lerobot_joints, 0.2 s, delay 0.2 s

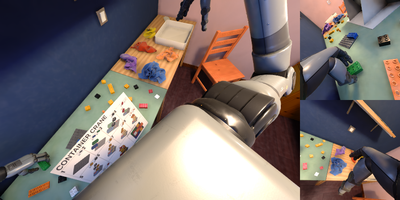R joints -22 67 66 128 89 -101 13, 356 -491 527, 0 0 -100, 100 0 0, 96, tips 17 -13 122, 29 106 123, 6 107 125, -18 107 121. L joints 19 44 -13 59 85 -77 -94, 505 417 28, 0 0 -100, -21 98 0, 43, tips 17 -17 123, 26 -76 125, 6 -76 124, -13 -41 66. Torso joints 779. Base. Camera 101 -44 738, 38 -34 -86, -66 -75 0
{"right_j1.pos": -22.2, "right_j2.pos": 67.0, "right_j3.pos": 66.1, "right_j4.pos": 128.0, "right_j5.pos": 88.8, "right_j6.pos": -100.5, "right_j7.pos": 13.5, "right_grip.pos": 100, "right_thumb_x.pos": 16.8, "right_thumb_y.pos": -12.7, "right_thumb_z.pos": 121.9, "right_index_x.pos": 29.1, "right_index_y.pos": 106.0, "right_index_z.pos": 123.5, "right_middle_x.pos": 5.6, "right_middle_y.pos": 107.0, "right_middle_z.pos": 124.6, "right_ring_x.pos": -18.0, "right_ring_y.pos": 106.8, "right_ring_z.pos": 121.1, "left_j1.pos": 19.2, "left_j2.pos": 43.6, "left_j3.pos": -12.9, "left_j4.pos": 59.0, "left_j5.pos": 85.1, "left_j6.pos": -77.3, "left_j7.pos": -94.1, "left_grip.pos": 44, "left_thumb_x.pos": 17.1, "left_thumb_y.pos": -17.3, "left_thumb_z.pos": 123.4, "left_index_x.pos": 26.2, "left_index_y.pos": -76.3, "left_index_z.pos": 124.6, "left_middle_x.pos": 5.6, "left_middle_y.pos": -76.3, "left_middle_z.pos": 124.4, "left_ring_x.pos": -13.1, "left_ring_y.pos": -40.7, "left_ring_z.pos": 66.4, "t1.pos": 779.0, "forward.pos": 0.0, "left.pos": 0.0, "turn_left.pos": 0.0}

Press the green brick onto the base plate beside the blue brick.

{"right_j1.pos": -22.2, "right_j2.pos": 67.0, "right_j3.pos": 66.0, "right_j4.pos": 128.0, "right_j5.pos": 88.8, "right_j6.pos": -100.5, "right_j7.pos": 13.5, "right_grip.pos": 100, "right_thumb_x.pos": 16.8, "right_thumb_y.pos": -12.7, "right_thumb_z.pos": 121.9, "right_index_x.pos": 29.1, "right_index_y.pos": 105.9, "right_index_z.pos": 123.5, "right_middle_x.pos": 5.6, "right_middle_y.pos": 107.0, "right_middle_z.pos": 124.6, "right_ring_x.pos": -18.0, "right_ring_y.pos": 106.8, "right_ring_z.pos": 121.1, "left_j1.pos": 19.6, "left_j2.pos": 43.1, "left_j3.pos": -13.1, "left_j4.pos": 57.9, "left_j5.pos": 85.0, "left_j6.pos": -77.0, "left_j7.pos": -94.7, "left_grip.pos": 31, "left_thumb_x.pos": 17.1, "left_thumb_y.pos": -23.2, "left_thumb_z.pos": 123.5, "left_index_x.pos": 25.9, "left_index_y.pos": -67.9, "left_index_z.pos": 124.6, "left_middle_x.pos": 5.6, "left_middle_y.pos": -68.0, "left_middle_z.pos": 124.4, "left_ring_x.pos": -13.3, "left_ring_y.pos": -40.8, "left_ring_z.pos": 65.8, "t1.pos": 779.0, "forward.pos": 0.0, "left.pos": 0.0, "turn_left.pos": 0.0}
